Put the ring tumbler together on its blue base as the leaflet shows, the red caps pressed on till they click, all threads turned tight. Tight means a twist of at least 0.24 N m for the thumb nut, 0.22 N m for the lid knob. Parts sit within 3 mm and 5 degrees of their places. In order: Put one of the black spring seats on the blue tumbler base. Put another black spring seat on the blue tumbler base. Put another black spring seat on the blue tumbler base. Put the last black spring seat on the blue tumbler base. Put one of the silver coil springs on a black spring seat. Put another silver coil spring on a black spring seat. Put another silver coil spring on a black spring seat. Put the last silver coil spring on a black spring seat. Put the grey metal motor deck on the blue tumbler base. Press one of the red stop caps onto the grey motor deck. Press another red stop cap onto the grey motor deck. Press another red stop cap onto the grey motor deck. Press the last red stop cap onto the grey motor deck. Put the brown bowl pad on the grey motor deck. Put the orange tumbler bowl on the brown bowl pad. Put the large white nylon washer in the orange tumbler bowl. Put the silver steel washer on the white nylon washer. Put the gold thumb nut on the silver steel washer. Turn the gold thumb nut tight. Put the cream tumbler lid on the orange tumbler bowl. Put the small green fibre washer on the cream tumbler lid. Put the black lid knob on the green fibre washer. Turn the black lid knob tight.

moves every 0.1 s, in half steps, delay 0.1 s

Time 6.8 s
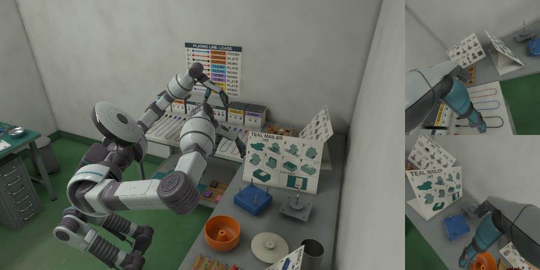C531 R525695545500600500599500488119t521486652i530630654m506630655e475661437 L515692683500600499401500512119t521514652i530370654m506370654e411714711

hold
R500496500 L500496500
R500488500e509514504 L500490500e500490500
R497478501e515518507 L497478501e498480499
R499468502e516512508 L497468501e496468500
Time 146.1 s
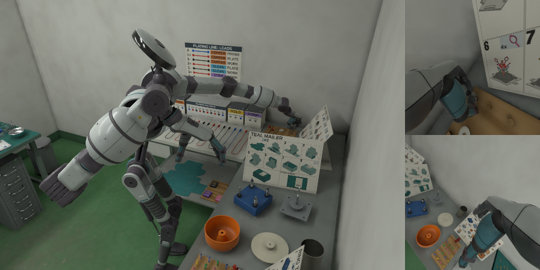C531 R493636449500600500599500489119t521486652i530630654m506630655e379652439 L668771735500600500412500452005t524461632i527427635m509445585e537675715

Li501505498m500500496
L500490500
L500472500i501506498m500500497
L499448502e493458529
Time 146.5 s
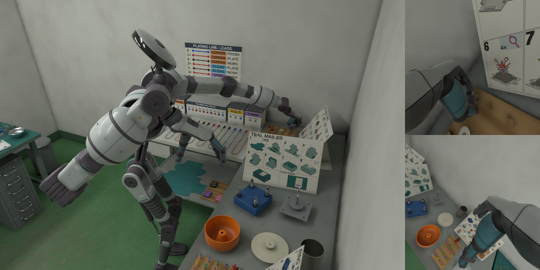C531 R493636449500600500599500489119t521486652i530630654m506630655e379652439 L668769735500600500412501452005t524461633i527427635m509445581e537673717

L497430501m500499498
L500412500
L500398500
L500386500e483436537
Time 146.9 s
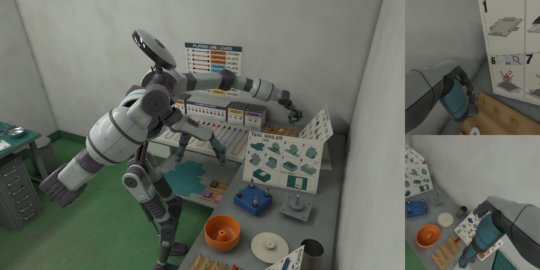C531 R493636449500600500599500489119t521486652i530630654m506630655e379652439 L668752735501600500412501452005t524461633i527428635m509444579e534662725

L498382499500502500500e483434534
L495382492500506500500e481440533
L490382486500508500500e476444534
L481390474499510502500e473448535
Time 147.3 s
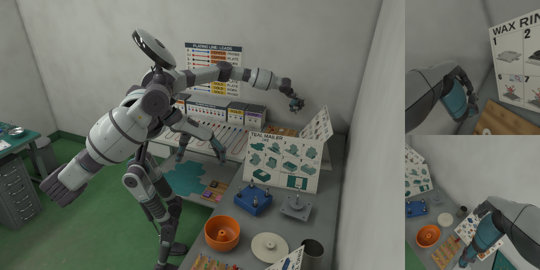C531 R493636449500600500599500489119t521486652i530630654m506630655e379651439 L667728734502600501411502455005t524461633i527428635m509444579e530650732

L473394461499512502500e469450537
L463408443500512500500e466456538
L454422428500512500500e462462537
L446440418499512502500e465470532
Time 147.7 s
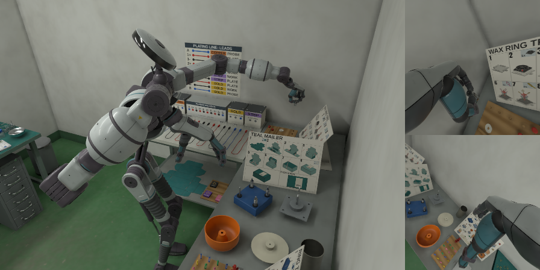C531 R493636450500600500599500489119t521486652i530630654m506630655e379652439 L660709723502600501407503462005t524461633i527428635m509444579e522640740

L439458411499512502500e467478529
L436474404499510502500e469486525
L435486401499510502500e478490519
L436496400499512502500e484492514
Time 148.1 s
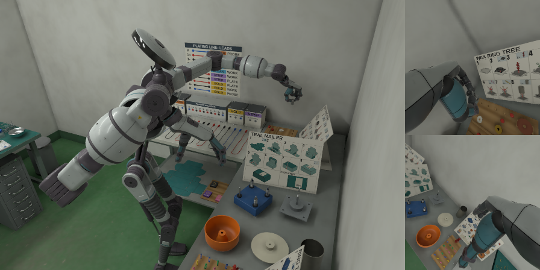C531 R493636449500600500599500489119t521486652i530630654m506630655e379652439 L647703704503600501405503469005t524461633i527428635m509444579e516637745

L436496400497512501500
L434494398499512502500
L433498400499510502500
L434498398499512502500e501494498
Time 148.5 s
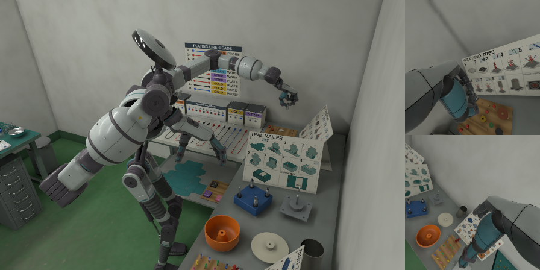C531 R493636449500600500599500489119t521486652i530630654m506630655e379652439 L634701684504600501403504477005t524461633i527428635m509444579e514637747

L433498400499512502500e506492494
L434496398499512502500e507488493
L434496398499510502500e516492486
L436494400500510500500e517492485
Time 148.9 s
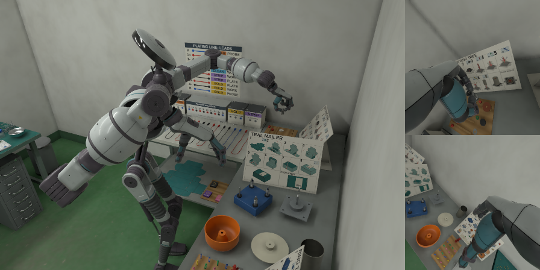C531 R493636449500600500599500489119t521486652i530630654m506630655e379651439 L621700663504600500401504485005t524461633i527428635m509444579e515634746

L433500400500512500500e522496481
L435492401498512499500e522488476
L434496403499512502500
L435494401499512502500
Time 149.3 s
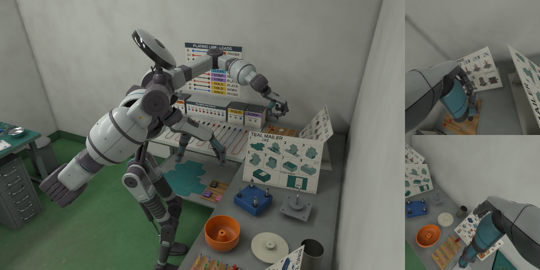C531 R493636449500600500599500489119t521486652i530630654m506630655e379651439 L608699643505600500400505493005t524461633i527428635m509444579e520633742

L433498400501512503500e538492463
L436496400500510500500e540488459
L437494402500510500500e542486453
L435492401500512500500e543488447
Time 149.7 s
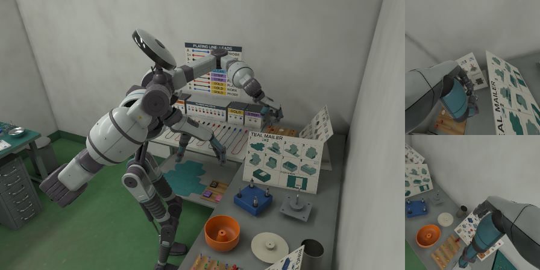C531 R493636449500600500599500489119t521486652i530630654m506630655e379652439 L594698623505600499400505500005t524461633i527428635m509444579e528631733

L435494401500512500500e545488441
L435494401500510500500e547488435
L435494401500510500500e547486430
L435496401499512502500e546488425
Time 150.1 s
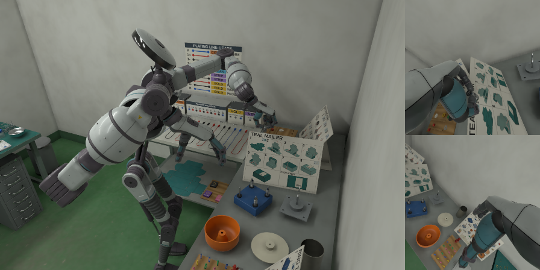C531 R493636450500600500599500489119t521486652i530630654m506630655e379651439 L583697605506600499400506507005t524461633i527428635m509444579e535629724

L435496401500512500500e546490420
L437492402500512500500e543488414
L434496403500512500500e542488408
L434496403500512500500e538490403
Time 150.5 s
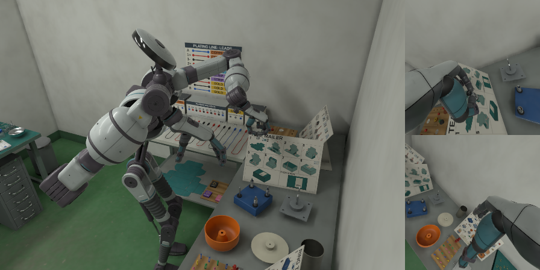C531 R493636449500600500599500489119t521486652i530630654m506630655e379652439 L568696582506600499401506516005t524461633i527428635m509444579e547626702

L435498401500510500500e537494398
L436502400498510499500e533498393
L436518404499512502500e529506392
L440536409500512500500e525518395
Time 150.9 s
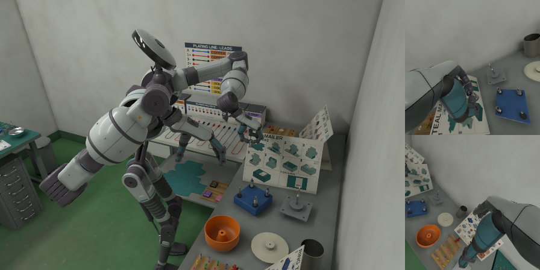C531 R493636449500600500599500489119t521486652i530630654m506630655e379652439 L554697562506600498403506524005t524461633i527428635m509444579e554626681

L446554418500512500500t502494499e521530401
L454576430498512499500e516546415
L464594446498510499500e514562433
L475604465498510499500e509568453
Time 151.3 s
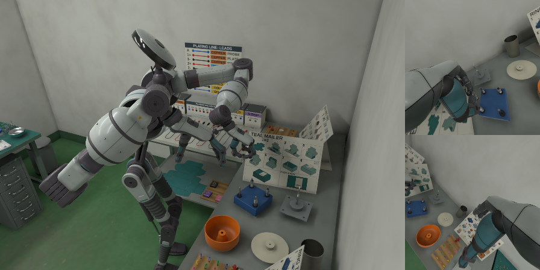C531 R493636449500600500599500489119t521486652i530630654m506630655e379652439 L545711547506600498405507531005t525461634i527427635m509444579e557634662

L484610480498512499500e505570474
L494604491e502564489
L498594499497504501500e500560493
L502576501e499550497
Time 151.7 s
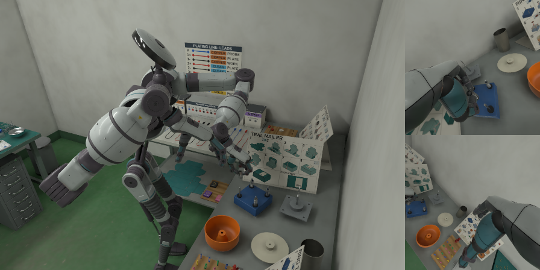C531 R493636450500600500599500489119t521486652i530630654m506630655e379651439 L543732544506600497407507536005t525461634i527427635m509444579e558647658

L502560501e499542497
L500538500
L499518502
hold
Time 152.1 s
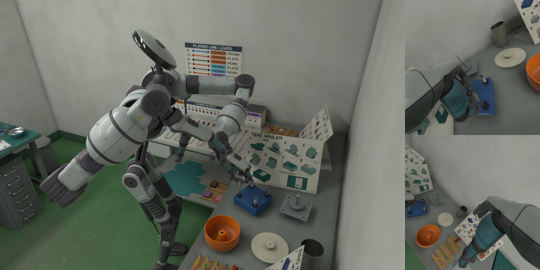C531 R493636449500600500599500489119t521486652i530630654m506630655e379652439 L543741544506600497407507536005t525461634i527427635m509444579e558653657

hold
hold
hold
L500508500
L502514501498500499500
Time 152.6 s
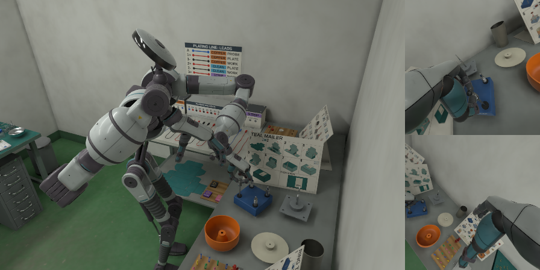C531 R493636449500600500599500489119t521486652i530630654m506630655e379652439 L543741544506600497407507536005t525461634i527427635m509444579e558654658

L502516501
L502514501
L500512500
L498516499
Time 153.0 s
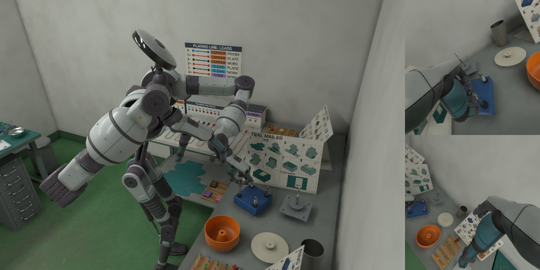C531 R493636449500600500599500489119t521486652i530630654m506630655e379652439 L543744545507600496407508536005t525461634i527427635m509444579e558656658

L500524500e497510493
L500536500e497516493
L500546500e497526493
L498552499e497534493
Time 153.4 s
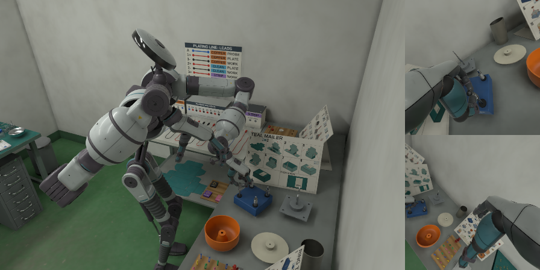C531 R493636449500600500599500489119t521486652i530630654m506630655e379652439 L543750544507600496407508536005t525461634i527427635m509444579e557660657

L500546500
L500532500
L500518500
L500506500
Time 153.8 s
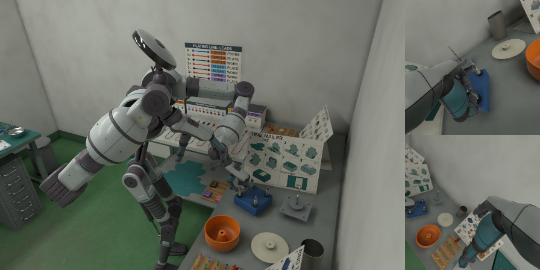C531 R493636449500600500599500489119t521486652i530630654m506630655e379652439 L543759544507600496407508536005t525461634i527427635m509444579e557665656

hold
hold
L500502500t500496499i500504498
L500500500t500499499i500502499
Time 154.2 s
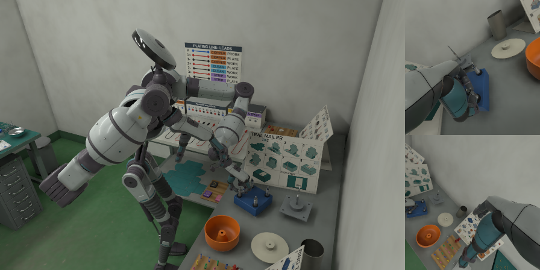C531 R493636449500600500599500489119t521486652i530630654m506630655e379652439 L543759544507600496407508536005t525461634i527427635m509444579e557665656

L500498500t500501500i500499500
L500494500
L500482500500498500500t500501500i500499500
L503464499497494501500i500499500e502480504
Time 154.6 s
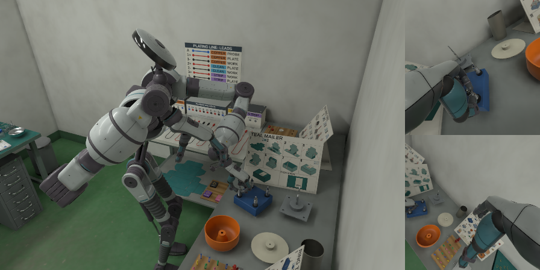C531 R493636449500600500599500489119t521486652i530630654m506630655e379652439 L543757544507600496407508536007t525463634i527426636m509444579e557664656

L510446499493488500500t500503500i500497500e502474508
L516438498490484501500t501504500i500496499e502474511
L513456499494488501500t500503500m500500501
L507482500499494502500t499500500i499497500m500501507
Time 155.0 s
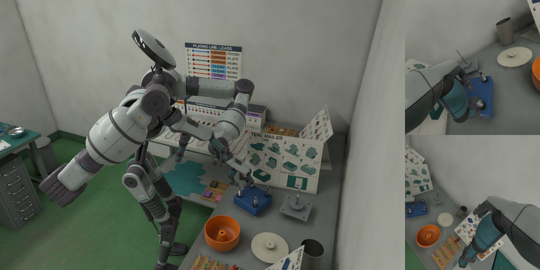C531 R493636450500600500599500489119t521486652i530630654m506630655e379652439 L545747544507599492404509527013t526466634i527422635m509444579e557660658

Lt499498499m500500507
Lt499497499m500500507
Lt500498500m500500507
Lt500502505i499495507
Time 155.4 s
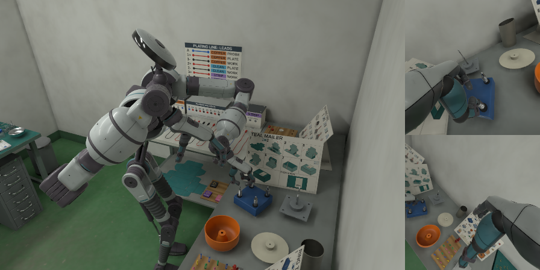C531 R493636449500600500599500489119t521486652i530630654m506630655e379652439 L545746544506599492404508527011t524464633i526420635m509445588e557660658

Lt500516516i496479517m500501504
Lt501535520i496462518m499501502
Lt501542514i497462510m499500502
Lt499533504i500472500
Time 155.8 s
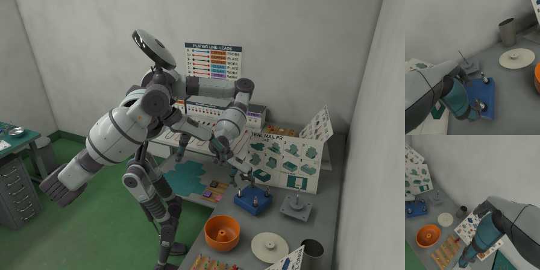C531 R493636449500600500599500489119t521486652i530630654m506630655e379652439 L545746544506599492404508527060t525495654i521384655m508446592e557660658

Lt496518498i500487498m500500501
Lt496507498
hold
hold
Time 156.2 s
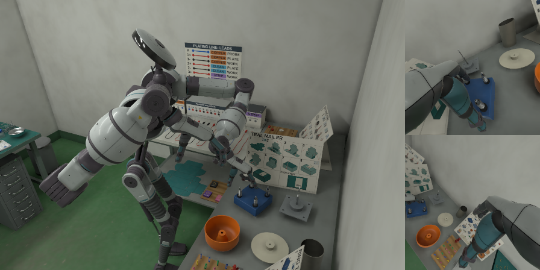C531 R493636449500600500599500489119t521486652i530630654m506630655e379652439 L545746544506599492404508527085t521513652i522371653m508446593e557660658

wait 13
Le503482492
Le504464483
hold
hold
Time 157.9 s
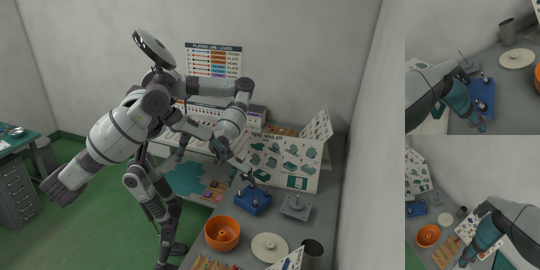C531 R493636450500600500599500489119t521486652i530630654m506630655e379652439 L545746544506599492404508527085t521513652i522371653m508446593e558655656

L500502500500500500500
hold
hold
hold
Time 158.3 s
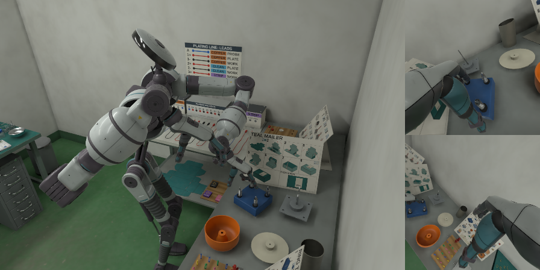C531 R493636450500600500599500489119t521486652i530630654m506630655e379652439 L546746544507599492404509527085t521513652i522371653m508446593e558655656

hold
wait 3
L502478501497494501500t500494501i500508502e501488503
L507458500494488501500t500490501i500512502e501480506
L527442496490484501500t500488501i500514501e501476513
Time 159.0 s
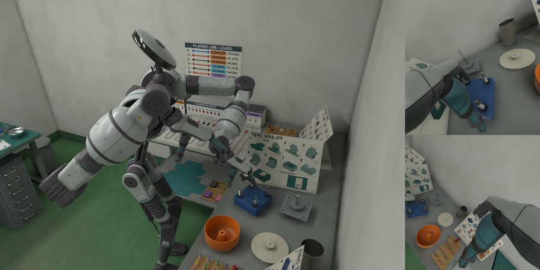C531 R493636449500600500599500489119t521486652i530630654m506630655e379652439 L546745544506599491404508525083t521512652i522372653m508446593e558655656

L547446490487480501500t500489500i500512500e502484516
L577470483486476503500t500489500i500509500e500500514
L599498478486472503500t500495500i500504500e497520508
L611522476484470502500t500495500i500503500e497536501
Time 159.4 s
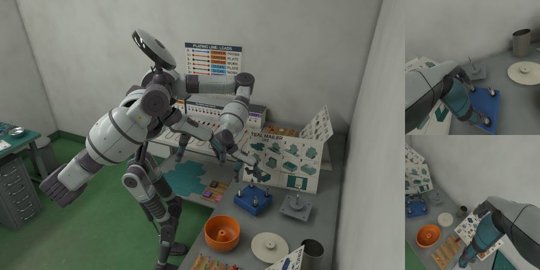C531 R493636450500600500599500489119t521486652i530630654m506630655e379652439 L557735541507598483401508508057t522496653i522390655m508446593e558653659

L611530476483470501500t500495500i500505500m500500499e497542493
L609534475483470501500t500499500i500501500m501500500e498544489
L609530475483470501500t500499500m500499500e495542482
L608530477483470501500m500500501e492542478
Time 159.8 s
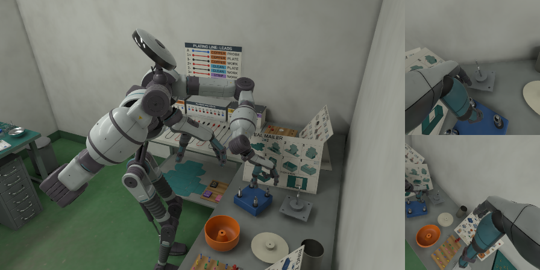C531 R493636449500600500599500489119t521486652i530630654m506630655e379652439 L580741536509596474401506486052t522492653i522393655m509446593e557661657

L605532477483472501500e493542474
L592530478484474499500e494538472
L580526483487478499500e494532472
L562518485489482498500m500500499e495524475
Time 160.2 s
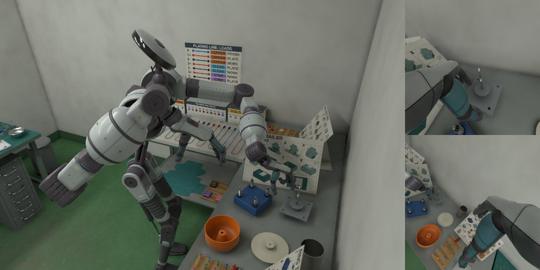C531 R493636449500600500599500489119t521486652i530630654m506630655e379652439 L600747531513593466406502467053t522492653i522392655m508446594e556668651

L545512489491488499500
L523508494
L508502498498498499500
hold
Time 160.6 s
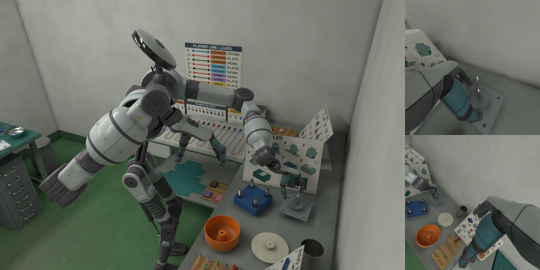C531 R493636449500600500599500489119t521486652i530630654m506630655e379652439 L609749529516592463408500461053t522492653i522392655m508446593e555671649

hold
hold
hold
L511516490
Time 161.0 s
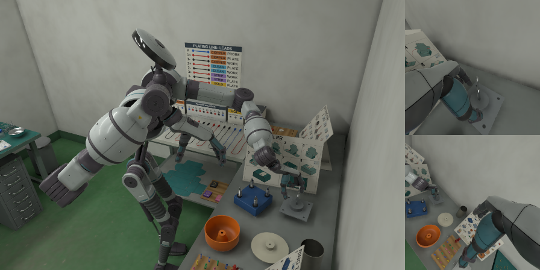C531 R493636449500600500599500489119t521486652i530630654m506630655e379652439 L608749529516591463408500460053t522492653i522392655m508446593e555671649

L519530481499500497500
L520544480e492524469
L516546486e493522474
L507540493e493520481
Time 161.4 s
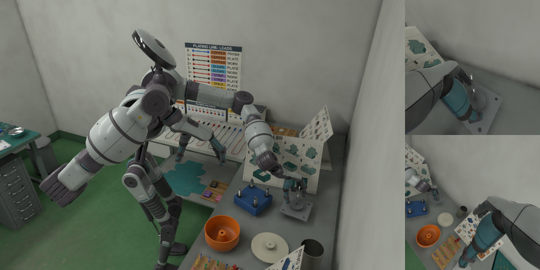C531 R493636449500600500599500489119t521486652i530630654m506630655e379651439 L612756526517591463408501460053t522492653i522392655m508446593e554675643

L501534498e495520490
L502526501
L499528502
L500520500
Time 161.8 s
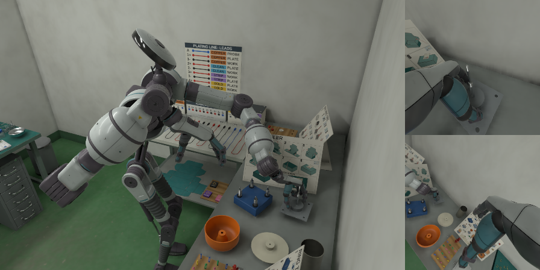C531 R493636450500600500599500489119t521486652i530630654m506630655e379652439 L612763526517591463408501460053t522492653i522392655m508446593e553679642

L501510498
L500504500
hold
L500502500
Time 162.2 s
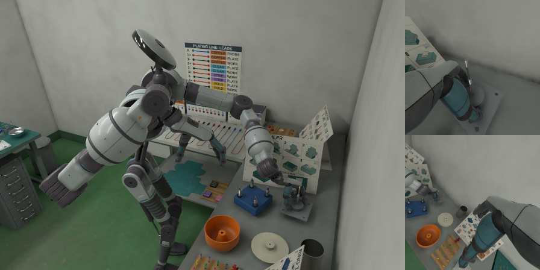C531 R493636449500600500599500489119t521486652i530630654m506630655e379652439 L612764526517591463408501460053t522492653i522392655m508446593e553680642

hold
Lt499498500i499502500
Lt500495500i500505500
Li500505500
Lt499495500i500505500
Lt499495500i500505500
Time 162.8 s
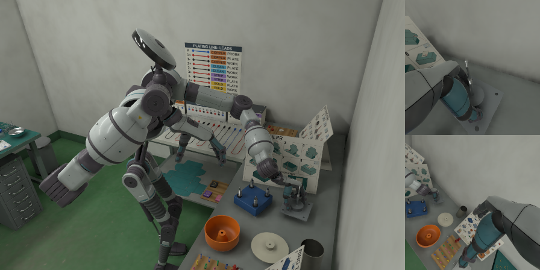C531 R493636449500600500599500489119t521486652i530630654m506630655e379652439 L612764526517591463408501460047t522489653i521397655m508446593e552680642

Lt499495500i500505500
Li500499500
Lt499495500i500499500
hold
Lt499495500
hold
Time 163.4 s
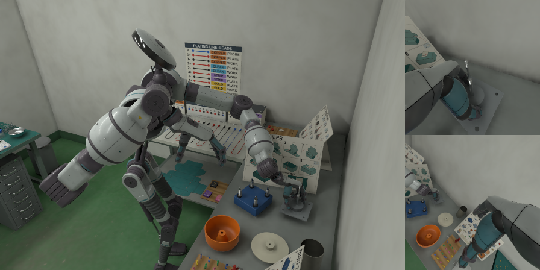C531 R493636449500600500599500489119t521486652i530630654m506630655e379652439 L612764526517591463408501460041t522484653i521398655m508446593e552680642

Lt499496500
Lt500488499i501513499m500500499
Lt501475496i503526497m500501496
L502500501t502464492i505537493
L500486500t502464492m500500496
L500466500t502462491i505537492m500500496e507478504
L500440500501502498500m500500496e511462512
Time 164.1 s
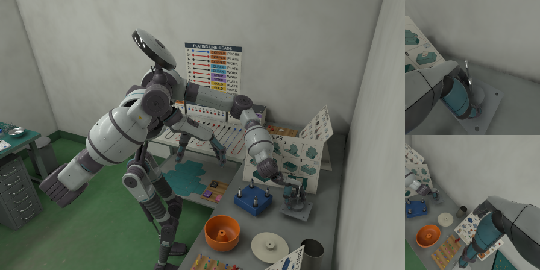C531 R493636449500600500599500489119t521486652i530630654m506630655e379652439 L612764526517591463408501460038t520481653i522401655m508446588e553679642

L496416502501506498500m500500496e513450520
L484400506500508500500e514446530
L476392511500510500500t507462491m500500496e514442537
L463394517500510500500e515440543
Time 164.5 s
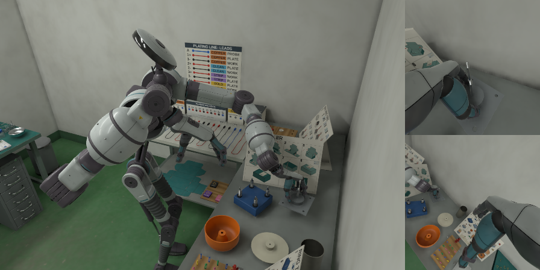C531 R493636449500600500599500489119t521486652i530630654m506630655e379651439 L611747526516591462407502464037t519481653i522401655m509446584e556668648

L448406521499510502500m500500497e512446548
L429420526499510502500m500499498e508454550
L416434531500510500500e505462551
L402460537502510501500m500498498e502476549
